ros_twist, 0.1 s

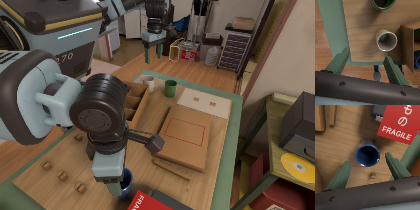R 615 -336 117, 0 1 -100, 49 -87 0, 74. L 436 185 164, -1 0 -100, -26 -97 0, 74. Base. Camera 763 -464 477, -32 70 -64, 90 44 4

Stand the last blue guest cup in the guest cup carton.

right_twist: {linear: {x: 0.000, y: 0.000, z: -0.025}, angular: {x: 0.00, y: 0.00, z: 0.00}}
right_gripper: {position: 0.074}
left_twist: {linear: {x: 0.000, y: 0.000, z: 0.000}, angular: {x: 0.00, y: 0.00, z: 0.00}}
left_gripper: {position: 0.074}
cmd_vel: {linear: {x: 0.000, y: 0.000}, angular: {z: 0.00}}
